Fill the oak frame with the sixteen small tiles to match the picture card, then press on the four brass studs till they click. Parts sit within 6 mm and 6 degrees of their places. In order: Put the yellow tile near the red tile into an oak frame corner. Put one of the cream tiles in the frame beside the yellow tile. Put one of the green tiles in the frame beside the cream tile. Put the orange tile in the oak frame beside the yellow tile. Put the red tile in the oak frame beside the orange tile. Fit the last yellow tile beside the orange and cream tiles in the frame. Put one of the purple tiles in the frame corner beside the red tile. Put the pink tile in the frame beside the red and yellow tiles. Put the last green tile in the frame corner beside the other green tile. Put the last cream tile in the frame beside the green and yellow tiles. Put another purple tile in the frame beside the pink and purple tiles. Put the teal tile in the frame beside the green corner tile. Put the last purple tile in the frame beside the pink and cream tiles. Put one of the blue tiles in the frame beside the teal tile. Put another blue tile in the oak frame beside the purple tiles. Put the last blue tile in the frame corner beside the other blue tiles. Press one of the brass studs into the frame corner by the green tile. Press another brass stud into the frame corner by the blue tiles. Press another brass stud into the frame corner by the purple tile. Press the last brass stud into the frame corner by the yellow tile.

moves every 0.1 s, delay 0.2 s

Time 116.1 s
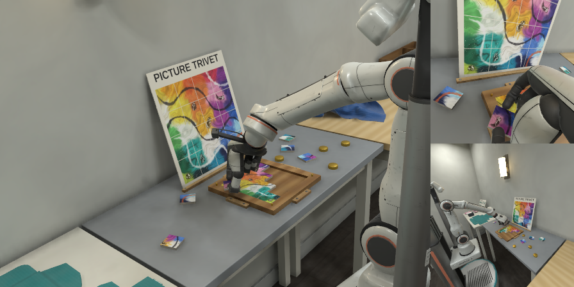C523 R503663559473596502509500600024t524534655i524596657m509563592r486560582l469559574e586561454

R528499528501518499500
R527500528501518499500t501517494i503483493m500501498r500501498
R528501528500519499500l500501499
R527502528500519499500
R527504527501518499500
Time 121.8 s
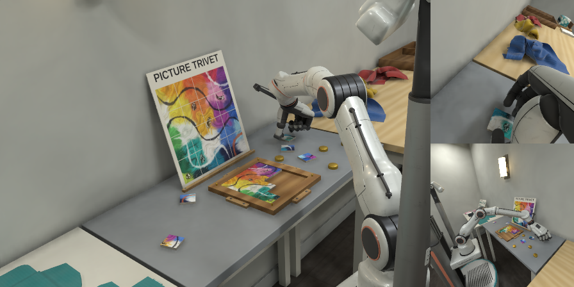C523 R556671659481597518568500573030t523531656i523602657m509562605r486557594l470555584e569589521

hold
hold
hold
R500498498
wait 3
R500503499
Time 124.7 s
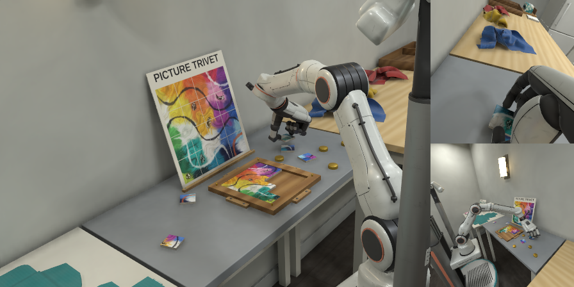C523 R552665636489596525589499546023t524535655i524597657m509562595r486559584l469557576e565578507

R491496456498519500500
R491496457498519500500t501514495i502487495m500500498r500501498l500501499
R492496458498518499500
R492498457498518499500
R492498458498519500500t501515494i502485494m500501498r499501498l500500499
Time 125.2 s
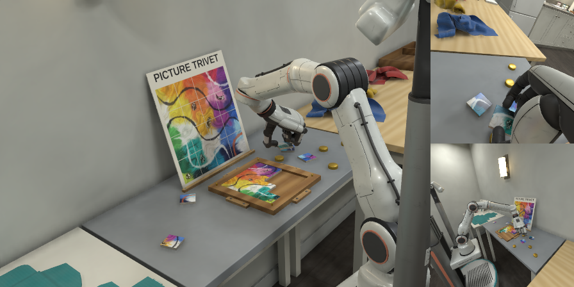C523 R547663611498596527599499510024t524535655i524597657m509563592r486560582l469559575e562574498

R492499458498519500500
R492500459498518500500t502517494i503484494m500501498l500500498
R492500457498518500500
R492500457498519500500
R492501458498519500500m500500499r500501499l501501499
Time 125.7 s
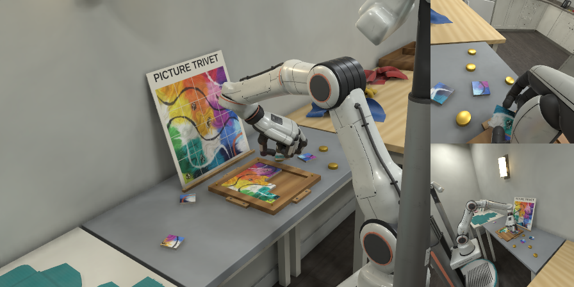C523 R543662591506596526598499479024t524535655i524597657m509564590r485561581l469559573e559572493

R492503459498518500500
R492503459499518500500
R493504459499519501500
R493505460498518501500
R494507465498515500500
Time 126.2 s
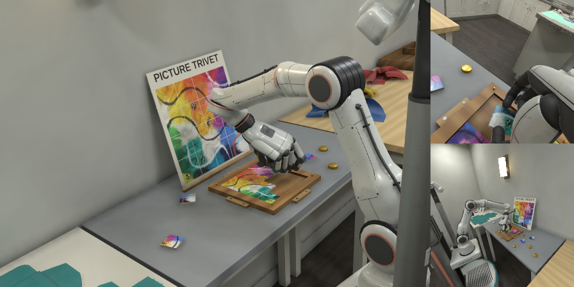C523 R538664569515596523585500447024t524535655i524597657m509564589r485561580l469560572e558571490

R495509471498513500500
R497509481498509501500
R499508489499505501500
R500505495
Rt501512495i501488495r500500499
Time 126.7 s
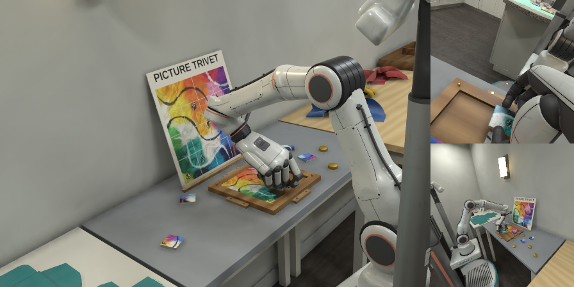C523 R535668556519596519573500431024t524535655i524597657m509564589r485561580l469560572e557571488

Rt501511496i501490496m500500499
R501499500t501508497i501493497
Rt500508497
hold
hold
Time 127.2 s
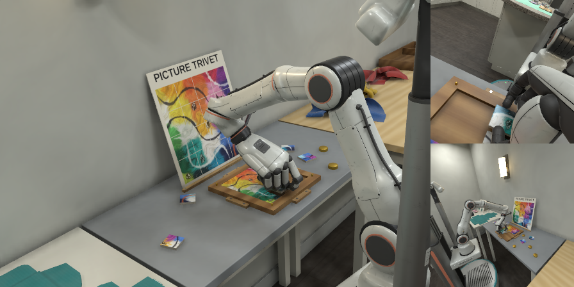C523 R535669555518597518573499431024t524535655i524597657m509564588r486561579l469560572e557571489

R501500500
hold
R501499500
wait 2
R501501500500501500500
R500503500500502500500
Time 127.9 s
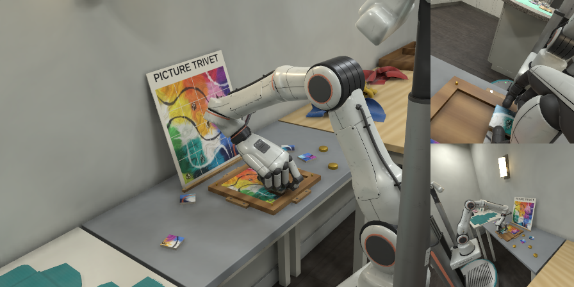C523 R535669556518597518573499431024t524535655i524597657m509564588r486561579l469560572e557571489

R500504500
R500504499t500506498i500494498
R500503498t500502499i500498499
R499500497t500499500i500501500
R499499497t500499500i500502500
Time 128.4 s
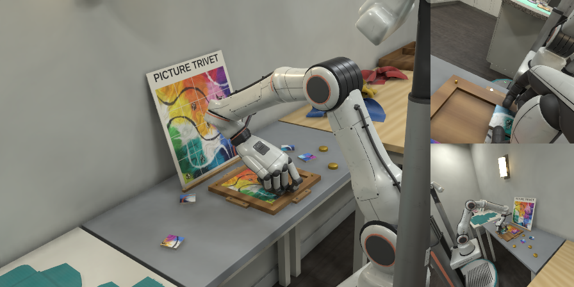C523 R535671556519597518571499430024t524535655i524597657m509564588r486561579l469560572e556572490

Rt500497500i500503500
Rt500498500m500499505r500498503l501498503
Rm500498509r500496505l500499504
Rt500499500i500501500m500499508l500499504
R499495499500499500500t499498501i499502501r500498503l500500503
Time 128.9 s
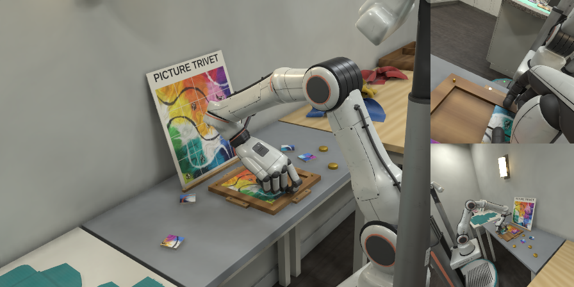C523 R535671555519597518571499430027t524533655i524600657m509563591r486560581l469558574e556571489

R497491497500497500500r500500502
R491489492500493500500m500499504r500500503l500500502
R486490488500490500500m500499506r500498504l500500502
R481491485500486500500m500500506r500500503l502497505
R477491483500483500500m500500504r500500503l502497505
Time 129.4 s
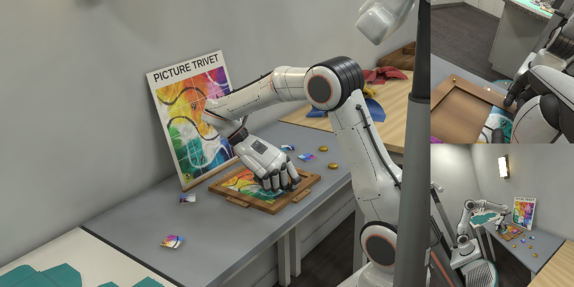C523 R531667553517597519576499436030t523531656i523602658m509562599r486557587l468558578e556570486

R476492482500483500500r500500503l501498504
R476494482500482500500m500500502r500500503l500500503
R476496482500482500500i500500499r500500503
R475496482500482500500r500501502
R476496482500482501500
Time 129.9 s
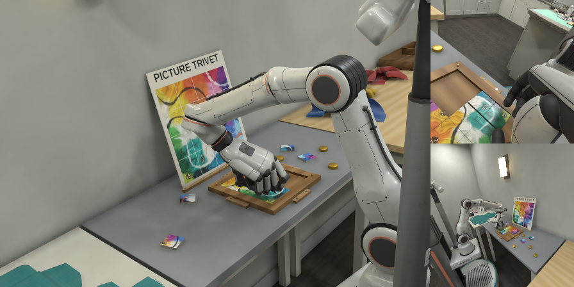C523 R517664543510597524594499466030t523531656i523602658m509562605r486557593l470555584e556568477

R476497482500482501500
R476498483500482500500
R475498482499482500500
R476498482499482501500
R477498482500482501500
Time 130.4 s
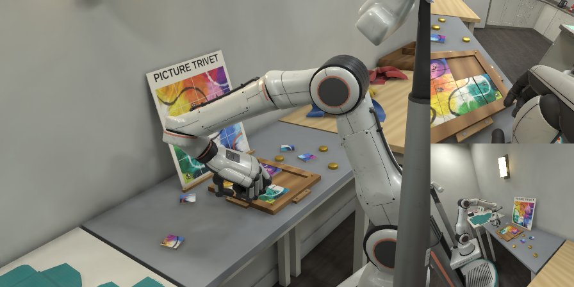C523 R504663535503597526600498497030t523531656i523602657m509562606r486557594l470556585e555566470

R476499482500481501500
R476500483500482501500
R476500483500482501500
R476500483500482501500
R476500483500482501500
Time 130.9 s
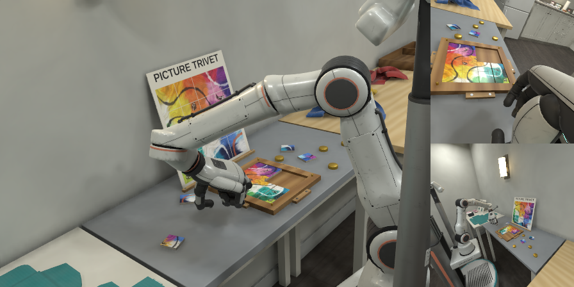C523 R489663526493597525595498531030t523531656i523602657m509562606r486557594l470556585e556566465

R476500483499481501500
R477501484499482501500
R477502484500482501500
R476503484500481501500
R476503484500482501500
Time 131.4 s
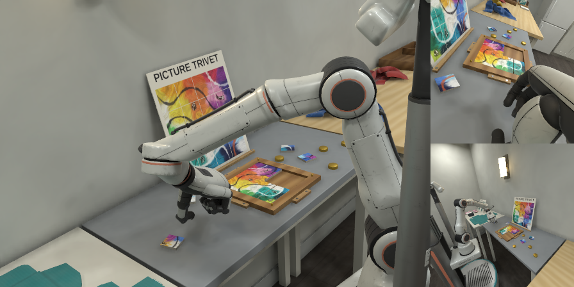C523 R475664516485597521579499562030t523531656i523602657m509562606r486557594l470556585e556565462

R476505484500482501500
R477507484499482501500
R480508486499484501500
R485508490500488501500
R490509493500492501500
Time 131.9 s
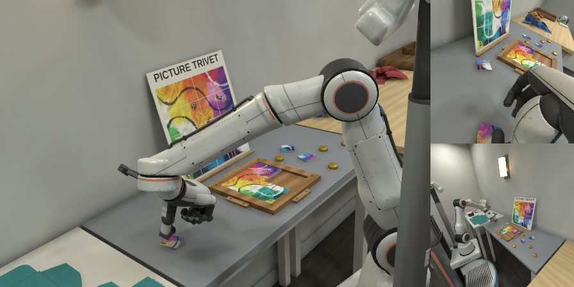C523 R461667507479597515554499584030t523531656i523602657m509562606r486557594l470556585e555565459

R495508496500496501500
R499504499499498501500
hold
R501499501
hold
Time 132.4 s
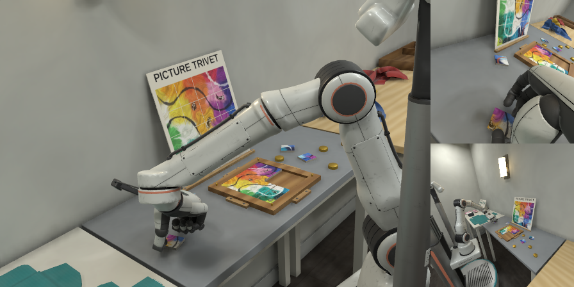C523 R457671505477597512544499590030t523531656i523602657m509562606r486557594l470556585e554566459

hold
hold
R501499501
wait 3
R501502500
R502506500
R502508500
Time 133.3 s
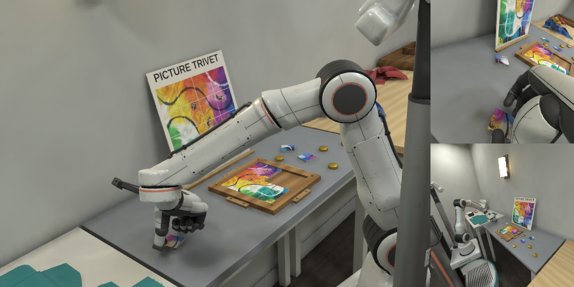C523 R456671505477597512544499590030t523531656i523602657m509562606r486557594l470556585e554566459

R501507501t500503499i500497500
R501504501t501505499i501495500
R501502500
Ri501495499
Rt499497501i500499499
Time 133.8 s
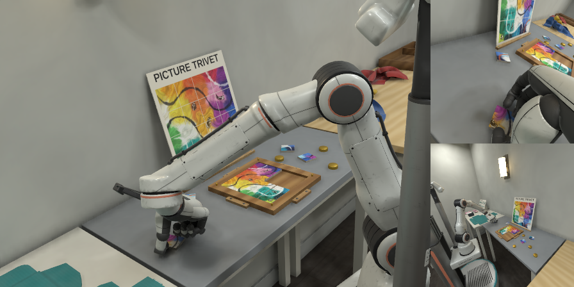C523 R457674505477597512544499590024t524535655i524598657m509562606r486557594l470556585e553566459

Rt499500500i500495498m500500498r500500499l501500498
Rt499501500i500497499m500500496r500500497l501500497
Rt501504498i501495499r500501496l500501497
R501498501t501505498i501495499m500500497l500501497
R503494502t501506498i501494499m500500497r500501497
R506490504i501493498m500500497l501500498
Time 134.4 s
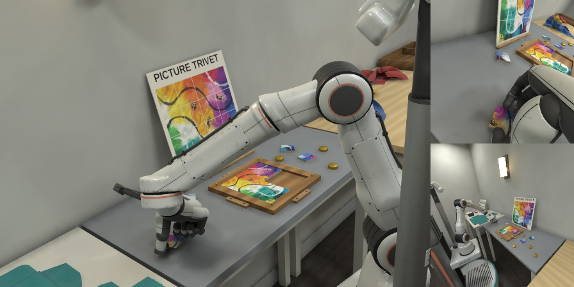C523 R457674505477597512544499590024t523533655i524596656m509562602r486558590l470556582e553566459

R514486512500501500500t500507498i501492498m500500497r500501497l500500498
R522483520500503500500t500508498i501492497m500500496r499501497l500501497
R531484528500504500500m500500496r499501496l500501497
R537486534501504500500t500509497i501491496m500500496r500501496l501501497
R541489537501505500500t501510497i502490496m500500496r500501496l501501497
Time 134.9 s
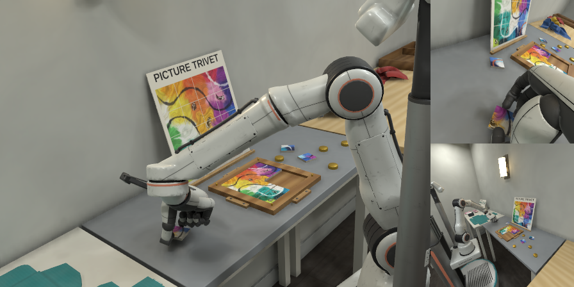C523 R464668511477597512546500589024t524533655i524596657m509562597r486559586l469557578e562563460

R541491536501505500500t501511497i502489496m500501497l500501497
R541493536501505499500
R543494538501506499500t501512496i502488495
R542496538501506499500t501513496l501500500
R543497539501506499500i502487495
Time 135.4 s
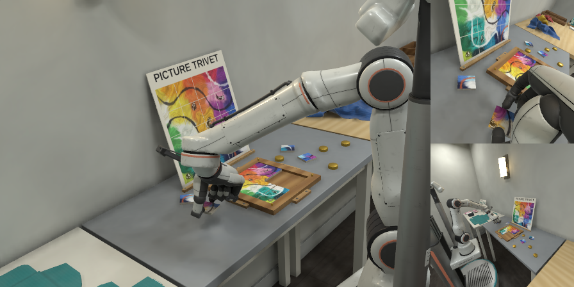C523 R488663533478597514554500584024t524533656i524595657m509563592r486560581l469559574e577561460

R542498538501505499500t501514495
R542499537501505499500i502486494
R541500537501506499500
R542501538502506499500t501516495i502485494m500501499r500501499
R541503538502506499500i503484493l500500499
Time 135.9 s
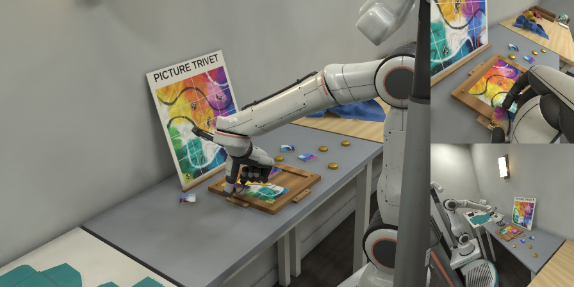C523 R509663551479597515561501579024t524533656i524595657m509563592r486560581l469559574e583561457

R540505536502505499500
R536508532501505499500t501517494m500500498r499501498
R529509525501504499500
R518509516502503499500
R509508508
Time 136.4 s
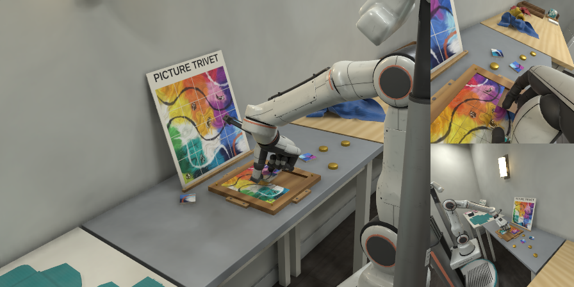C523 R530666569481597516567501574025t524533656i524595657m509564590r486561580l469559573e582561459

R503505503
R501502501t501515495i502485494l500501499
Rt500510497i501490496m500501499r500501499
Rt500508497i501492496
hold
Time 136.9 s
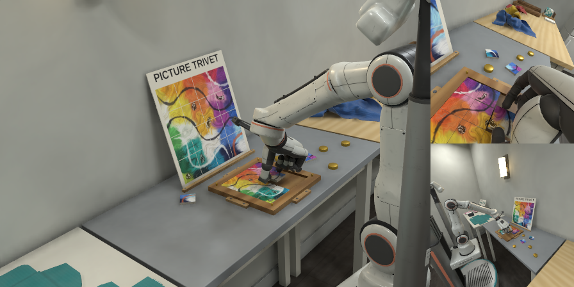C523 R533669573482597518569499573025t524533656i524595657m509564589r485561579l468560572e581561460

hold
R500500499
hold
hold
hold
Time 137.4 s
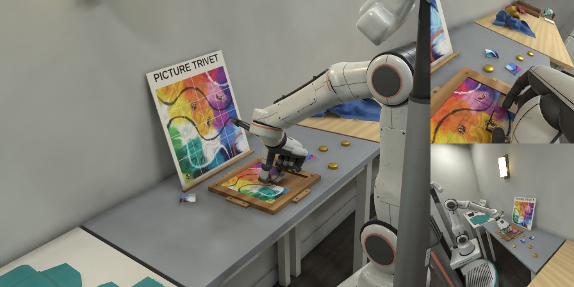C523 R533669573482597518569499573026t524533656i524595656m509565588r485562579l468560572e581561460

R501501500
R502504501500499500500
R502505501
R501505500t500507498i501494498
R498503500t500502499i500498499
R495501500t500499500i500501500
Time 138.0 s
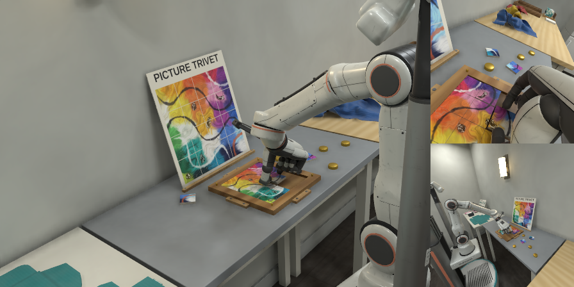C523 R534671573482597518568499573026t523533655i524595656m509565588r485562579l468560572e580561461

Rt500498500i500501500
Rt500497500i500502500
R500499499t500496500i500503500
hold
Rt500499500i500503500m500499503r500499502l500499502
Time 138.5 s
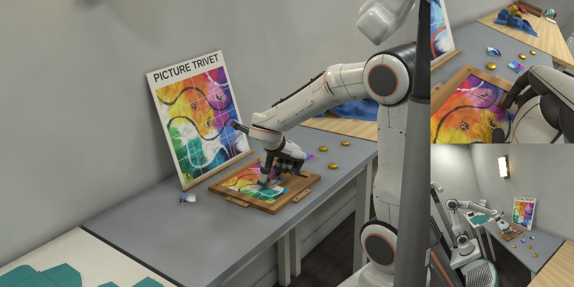C523 R532671573482597518568499573029t523531655i524597656m509565588r485562579l468560572e580561462

Rt500502500m500498509l502496504
R501499501t499501501i499502501m500497510r500497508l502495506
R501495502t499501501m500498511r500498505l501499505
R502490506500498500500t500501500m500500508r500498509l501500504
R506486516500495500500i500501500r500499507l501500502
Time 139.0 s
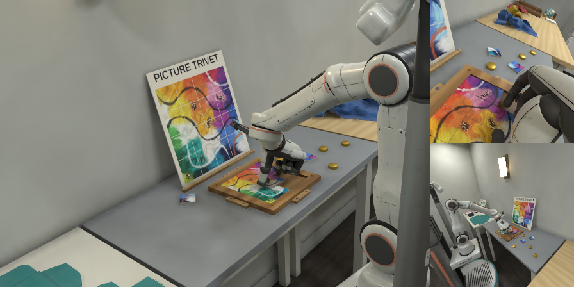C523 R532670574482597518568499573029t523530656i523601657m509561601r486558586l469556578e580561462

R510485528500493500500m500501503r500499506l501500502
R513486540500490500500r500500503l500500502
R516489549500487500500l500500502
R518492552501487501500r500500501l500500502
R518495553502487501500l501500503
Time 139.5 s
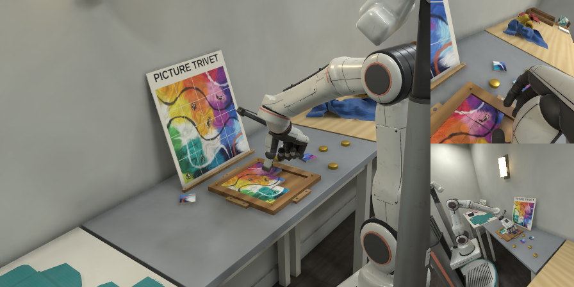C523 R537664590479597513555500583030t523531655i523602657m509562605r486557593l469556581e579561466

R518498552502487500500
R519500554502486500500
R518503551502487500500
R517506549502488500500
R515510542502490500500
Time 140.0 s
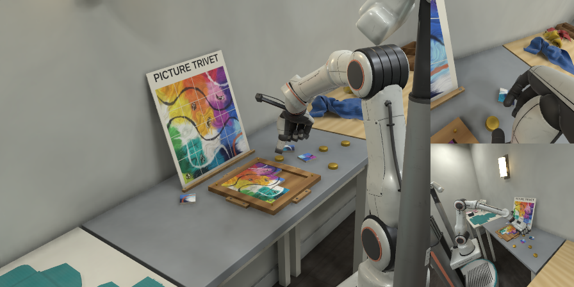C523 R547664619476597507531501595030t523531655i523602657m509562605r486557594l470556584e577566486

R512513535502492501500
R508513522503495501500
R504511509502498500500
R501506501
hold
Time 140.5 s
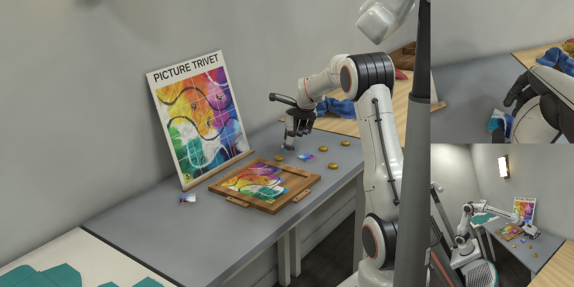C523 R552670634475597504517500598030t523531655i523602657m509562605r486557594l470556584e578573502

R499500499501500501500
hold
hold
hold
hold
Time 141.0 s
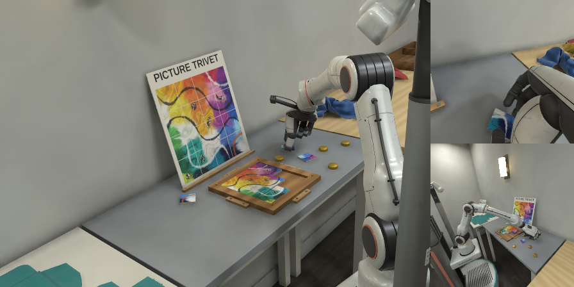C523 R552671634474597505518499598030t523531655i523602657m509562605r486557594l470556584e578573502

hold
R500498498
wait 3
R501502499500501500500
R501506499
R500508499500501500500
R500507499t500503499i500497499
